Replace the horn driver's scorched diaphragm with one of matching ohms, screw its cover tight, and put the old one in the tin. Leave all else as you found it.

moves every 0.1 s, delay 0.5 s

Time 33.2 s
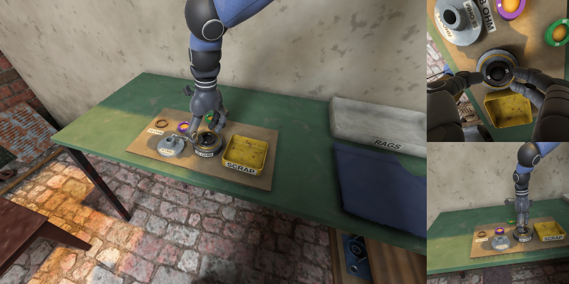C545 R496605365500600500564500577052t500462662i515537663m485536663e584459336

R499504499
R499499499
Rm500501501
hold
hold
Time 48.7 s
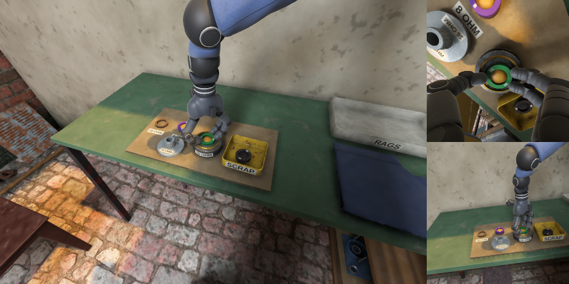C545 R495609364500600500587500550042t500468659i515532660m485532661e587468342

Rt500502499i500499500m500499500
R499497499t500499500i500501500m500501500
R499496499t500497500i500502500m500502500
R499491499t500496500i500504502m500504502
R499487499t500495501i500503501m500503501
R499486499t500497501
R499487499
Rm500500499
hold
R499499499
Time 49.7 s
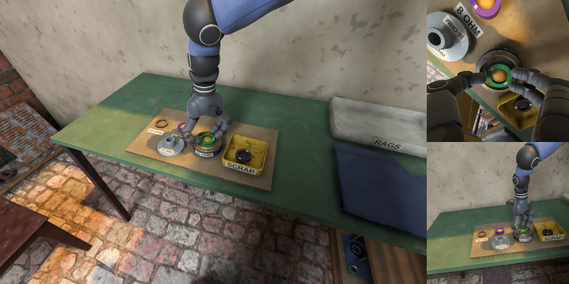C545 R495606364500600500587500550047t500466659i515535662m485535662e588466341

hold
R498498499500501500500t500501499m500499500
R493497499500507500500t500502499i500498500m500498500
R487496499500515500500t500501498i500498498m500498499
R478497499500525500500t500501500i500498500e485505508
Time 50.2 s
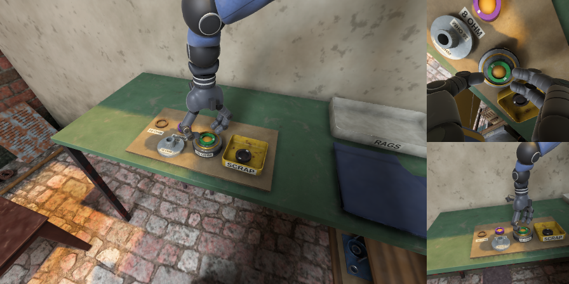C545 R495603364500600500587500550050t500463660i515536662m485536661e589465339

R471498499500533500500t500503499i500498499m500497499e479507511
R468498498500538499500t500504498i500496499m500496498e477510513
R468499499500539499500t500499500i500500499m500499499e477512514
R467499499500539500500t500498500m500501500e477513514
R467499499500539500500e477513514
R468500498500539500500e477514513
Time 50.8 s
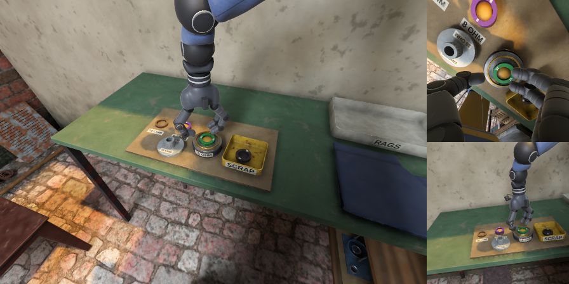C545 R488602364500600500597500525047t500465659i515534661m485534660e583466342

R470501498501536500500e478514512
R477503499501528500500e482512510
R484504499500519500500
R492503499500510500500
hold
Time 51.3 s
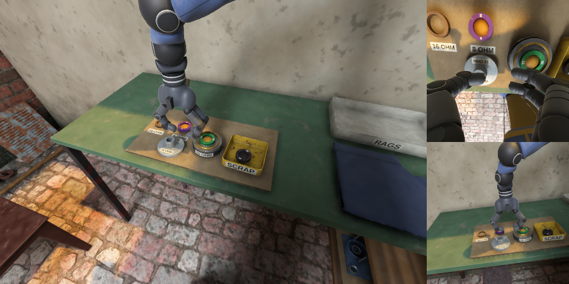C545 R472602364500600499590500455046t500465658i515534660m485533660e570472349

hold
hold
R499507499t500503500i500496500m500497500
R498515499t500500501i500499499m500499500
R499520499t500502499i500497499m500498499
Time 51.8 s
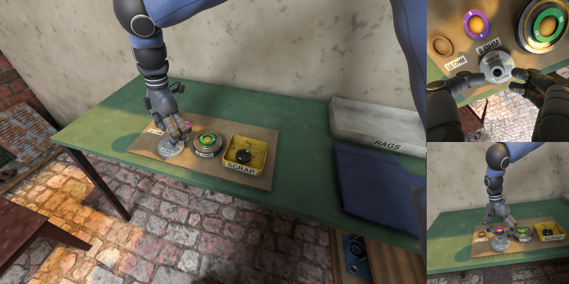C545 R463603364500600500566500425046t500465658i515534660m485533660e564476352

R499519499t500502500i500499500m500500501
R500516499t500504499i500498500m500498500
R499512499t500505499i500497500m500497500
Rt500501500i500499500m500499500
R499501499
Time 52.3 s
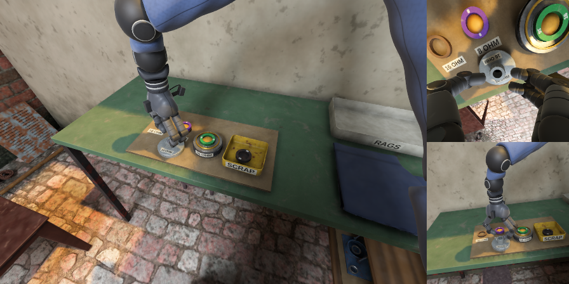C545 R463608364500600500567500426043t500466659i515532660m485531660e563479354

R499499499t500498501
hold
Rt500503500i500496500m500496500
Rt500505500m500495500
Rt500505500i500496500
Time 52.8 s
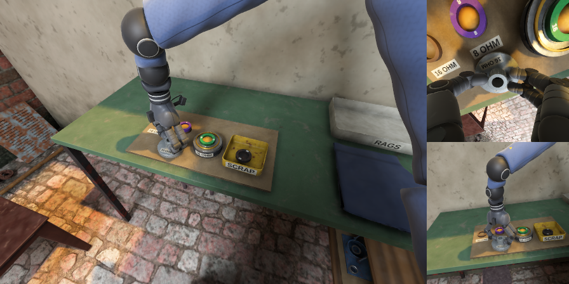C545 R463614364500600500567500426037t500470658i515529660m485530660e562483356

Rt500499500i500496500m500495500
Ri500496500m500495500
Ri500496501m500500501
Ri500496501m500501500
Ri500495500
Rt500502500i500499500m500499500
Rt500504499i500499499m500497499
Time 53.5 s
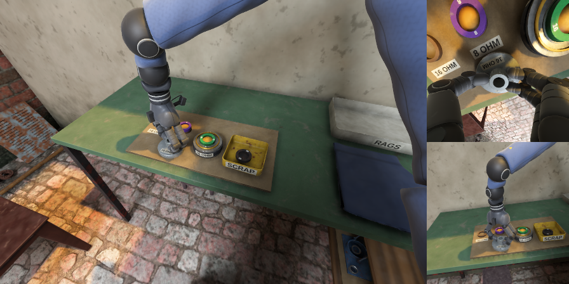C545 R463614364500600500567500426030t500472659i515525660m485525660e562483356

Rt500505499i500499499m500496499
hold
Rt500505499i500496499m500496499
Rt500505498i500496498
Rt500505498i500495498
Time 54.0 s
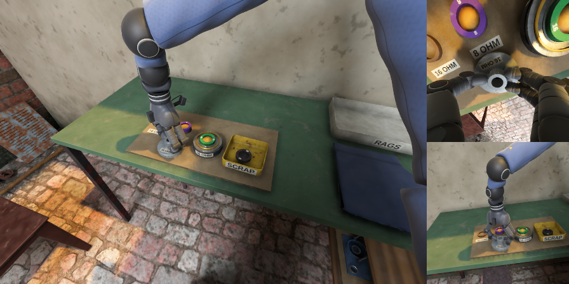C545 R463614364500600500567500426028t500472659i515521660m485523660e562483356

hold
Rt500505498m500496498
R499497499
R499487499
R500475499500498500500e506485490
R505463499500488500500m500495498e511475483
R511458499500477500500e515471480
R516467500500466500500t500506497i500494497e518474481
R520481500500458500500t500507497m500494498e517480484
R521492500500455500500e516485486
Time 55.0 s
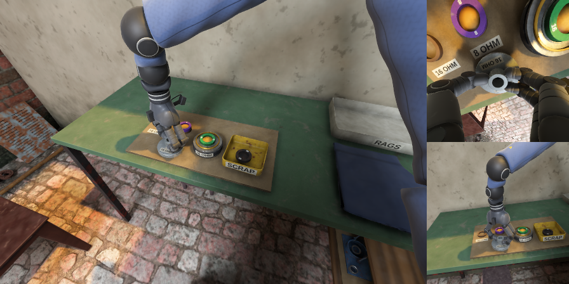C545 R463611364500600500567500426026t500473659i515521660m485522660e563480354

R521495500500454500500e515486488
R521498500500454500500m500494497e514488488
R521498500500454500500e514488488
R521499499500454500500e514489488
R522498499500455500500e514489489
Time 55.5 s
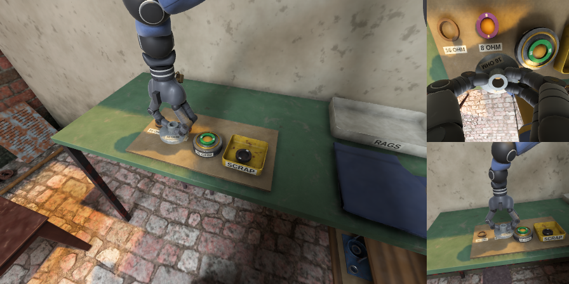C545 R471596364500600500596500471026t500473658i515521660m485522660e572467344

R522499500500455500500e513490489
R521500500500454500500e512491489
R521502499500454500500e511492489
R519503499500457500500e511494491
R515507500500466500500e507498496
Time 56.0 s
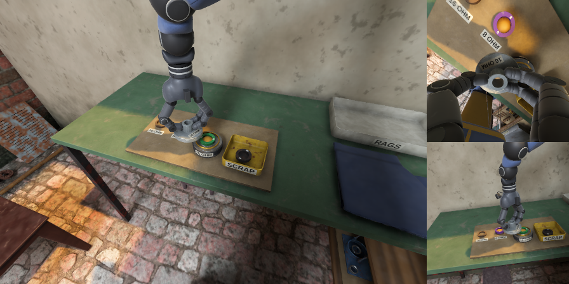C545 R482596365500600500585500552026t500473658i515521660m485522660e579460337

R510511500500477500500
R504508500500489500500
hold
hold
hold
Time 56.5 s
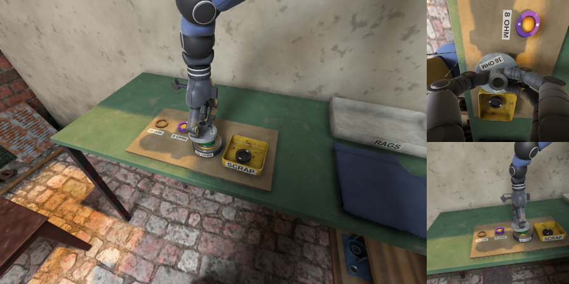C545 R493598365500600500522500597026t500473658i515521660m485522660e584456332

hold
R499501499502500500500
R499503499503500500500
R499505499503500500500
R499505498
